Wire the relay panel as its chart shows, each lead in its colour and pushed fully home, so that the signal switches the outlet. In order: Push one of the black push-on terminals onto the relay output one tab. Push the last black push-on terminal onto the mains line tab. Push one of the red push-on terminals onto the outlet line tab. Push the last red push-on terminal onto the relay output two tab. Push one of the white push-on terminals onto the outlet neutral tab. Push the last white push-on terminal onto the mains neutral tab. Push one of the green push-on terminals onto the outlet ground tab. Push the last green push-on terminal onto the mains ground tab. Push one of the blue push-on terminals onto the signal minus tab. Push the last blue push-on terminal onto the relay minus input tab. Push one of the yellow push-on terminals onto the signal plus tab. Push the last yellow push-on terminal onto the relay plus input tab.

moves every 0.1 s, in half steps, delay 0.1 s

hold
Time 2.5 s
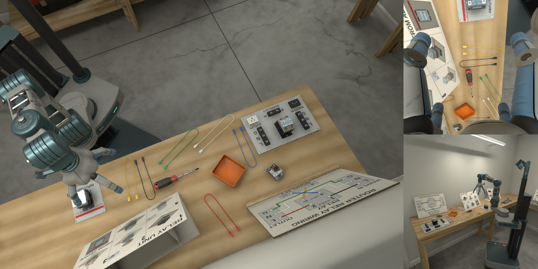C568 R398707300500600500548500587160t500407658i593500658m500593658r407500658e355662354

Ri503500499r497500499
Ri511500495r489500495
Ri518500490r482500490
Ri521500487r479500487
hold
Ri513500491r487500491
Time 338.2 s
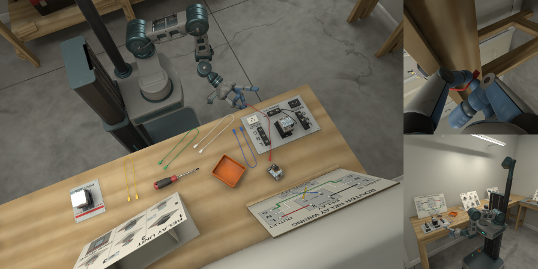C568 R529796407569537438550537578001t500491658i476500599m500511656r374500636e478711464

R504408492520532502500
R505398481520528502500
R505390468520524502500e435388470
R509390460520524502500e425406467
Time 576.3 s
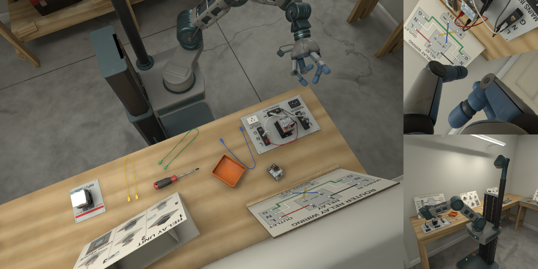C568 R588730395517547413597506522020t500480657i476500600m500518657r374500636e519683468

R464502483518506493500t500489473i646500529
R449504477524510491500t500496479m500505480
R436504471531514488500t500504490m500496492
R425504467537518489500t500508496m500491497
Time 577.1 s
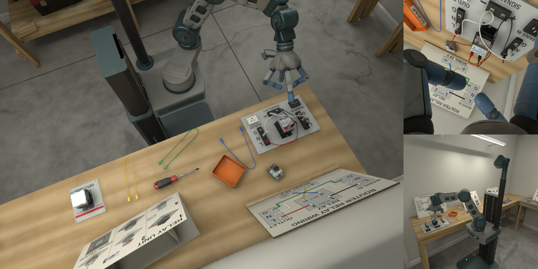C568 R562732384509577437599487498026t500477627i624500638m500522627r376500638e500671459

R414502459542528495500t500506497i497500503m500492495r503500503
R414504459540530496500t500508495i495500505m500489492r506500505e483498460
R415508460539530497500t500499501i501500499m500501502r499500499
R418512461536528500500t500502500i501500499m500497500r501500500
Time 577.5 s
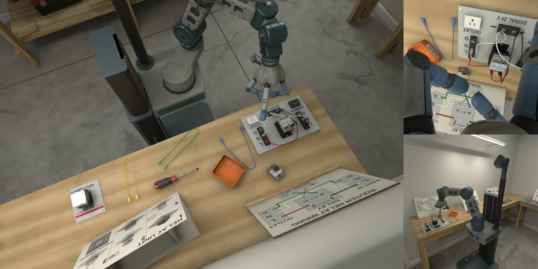C568 R543733376502592461596487474010t500484623i620500642m500513620r381500642e493667452

R426516462532526502500t500497504i505500496m500505507r495500495
R435520467530526502500t500502500i501500499m500498501r499500500
R444518475524522501500t500503498i496500503m500495497r504500503
R459518481517514502500t500504497i493500506m500494496r507500505
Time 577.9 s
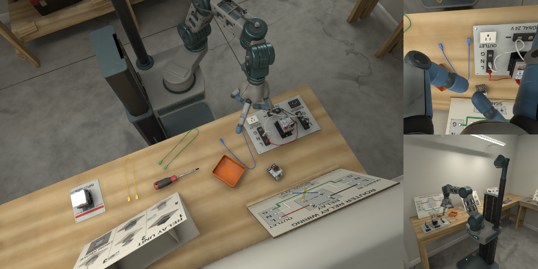C568 R528737370496598483589496454013t500483625i623500639m500515625r378500640e493668442

R477512487510508503500t500499503i502500498m500504504r497500498
R489506493504504502500m500506505
Rm500506505r495500496
Rr498500498
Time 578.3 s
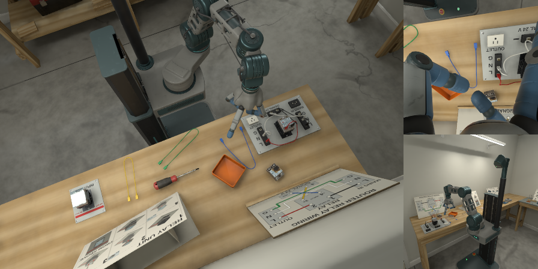C568 R523739368494599489586500449013t500483627i622500640m500515626r377500639e495669437

hold
Ri495500504r497500497
Ri486500511r497500497
Ri486500511
Ri486500510
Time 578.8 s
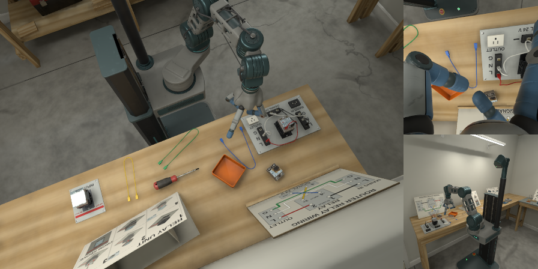C568 R523739368494599489586500449015t500483628i616500644m500517627r374500636e495669437

Ri485500509
Ri485500508
Ri484500508
Ri484500507
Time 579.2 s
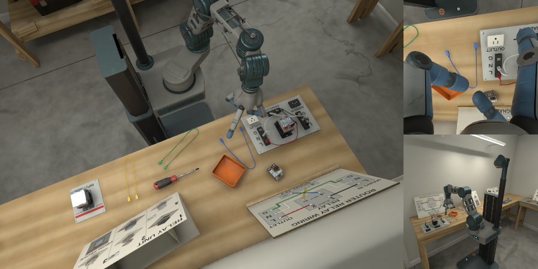C568 R523739368494599489586500449015t500483628i599500655m500517627r374500636e495669437

Ri484500506
Ri484500505
Ri483500504
Ri483500504
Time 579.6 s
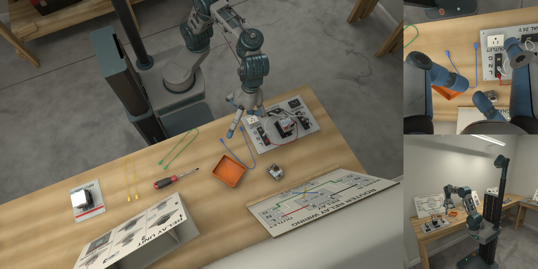C568 R523739368494599489586500449015t500483628i581500662m500517627r374500636e495669437

Ri483500503
Ri483500502
Ri483500501 B498500500
Ri483500500 B491500500
